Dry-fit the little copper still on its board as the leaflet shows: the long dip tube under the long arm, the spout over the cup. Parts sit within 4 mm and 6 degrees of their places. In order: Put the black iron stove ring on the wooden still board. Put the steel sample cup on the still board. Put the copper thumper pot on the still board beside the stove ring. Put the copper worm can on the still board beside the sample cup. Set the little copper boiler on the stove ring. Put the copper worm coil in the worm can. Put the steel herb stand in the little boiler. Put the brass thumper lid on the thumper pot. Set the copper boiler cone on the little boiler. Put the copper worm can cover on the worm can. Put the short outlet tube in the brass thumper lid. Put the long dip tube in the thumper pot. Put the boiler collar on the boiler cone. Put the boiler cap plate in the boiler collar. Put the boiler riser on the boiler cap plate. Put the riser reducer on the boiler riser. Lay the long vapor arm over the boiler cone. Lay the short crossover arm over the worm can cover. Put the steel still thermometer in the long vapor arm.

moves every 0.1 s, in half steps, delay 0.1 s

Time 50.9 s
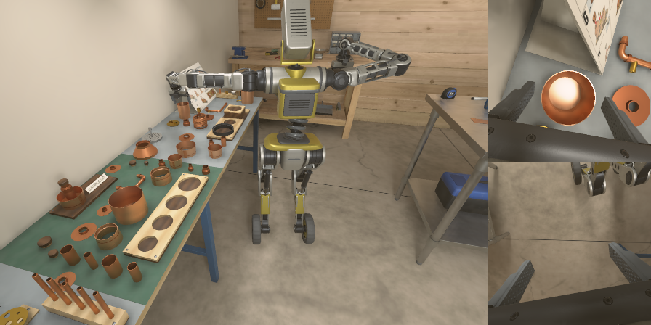C535 R637616612500600500400500500110e689577565 L392658656507591541599500483098e433596578

L502524499
hold
hold
L500500500500500500466
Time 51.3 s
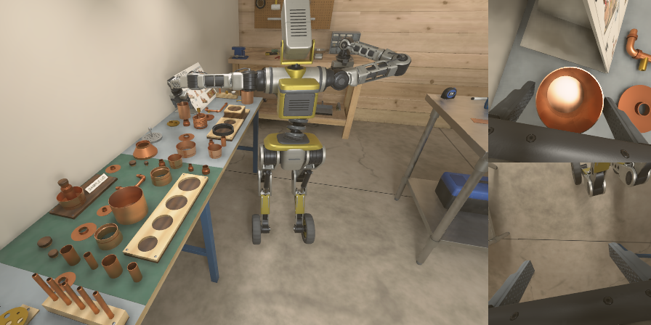C535 R637616612500600500400500500110e689577565 L392664656507591541598500483098e433598580

hold
hold
hold
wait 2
L506482498500502500500
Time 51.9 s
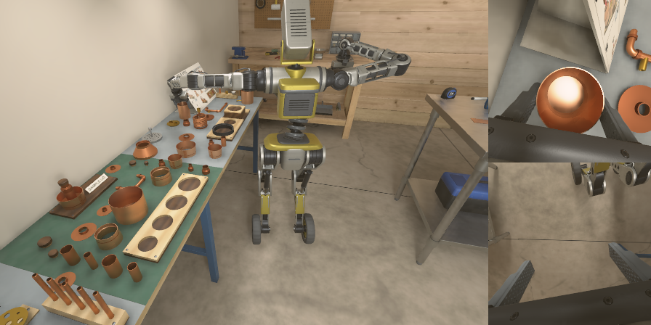C535 R637616612500600500400500500110e689577565 L392664656507591541599500483080e433598580

L516462498500504500500
L542446495502508499500
L570440485502514499500
L586440480500518500500
